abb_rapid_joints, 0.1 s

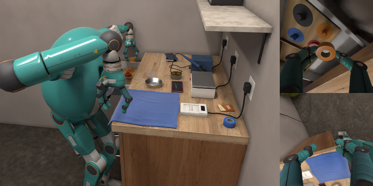R joints 91 101 -45 121 113 -101 -131, 379 -337 318, 0 0 -100, -100 1 0, 50, tips 0 -34 145, 12 33 146, -12 33 146. L joints -49 32 74 105 -89 98 0, -29 614 130, 17 -16 -97, 67 74 -1, 43, tips 0 30 145, 12 -30 146, -12 -30 147. Torso joints 424. Base. Camera 757 -944 757, -37 80 -47, 91 41 -1
T_ROB_R: MoveAbsJ [91.0,100.6,-45.5,120.8,112.9,-101.2,-130.9], vmax, fine, tool0;
T_ROB_R: g_MoveTo 49.9;
T_ROB_R: Set_thumb [0.0,-34.2,145.1];
T_ROB_R: Set_index [11.5,32.9,146.1];
T_ROB_R: Set_middle [-11.5,32.9,146.1];
T_ROB_L: MoveAbsJ [-48.9,31.7,73.5,105.2,-88.8,98.3,-0.3], vmax, fine, tool0;
T_ROB_L: g_MoveTo 43.2;
T_ROB_L: Set_thumb [0.0,30.1,145.4];
T_ROB_L: Set_index [11.5,-30.1,146.5];
T_ROB_L: Set_middle [-11.5,-30.3,146.7];
Set_torso [423.9];
Set_base [0.0,0.0,0.0];

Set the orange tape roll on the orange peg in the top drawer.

T_ROB_R: MoveAbsJ [91.3,100.7,-45.2,120.7,113.1,-101.4,-130.9], vmax, fine, tool0;
T_ROB_R: g_MoveTo 50.3;
T_ROB_R: Set_thumb [0.0,-34.5,145.1];
T_ROB_R: Set_index [11.5,33.3,146.2];
T_ROB_R: Set_middle [-11.5,33.3,146.2];
T_ROB_L: MoveAbsJ [-47.6,29.0,70.2,103.8,-92.9,95.6,-5.8], vmax, fine, tool0;
T_ROB_L: g_MoveTo 28.4;
T_ROB_L: Set_thumb [0.0,17.0,142.4];
T_ROB_L: Set_index [11.5,-20.2,144.6];
T_ROB_L: Set_middle [-11.5,-19.9,144.8];
Set_torso [422.3];
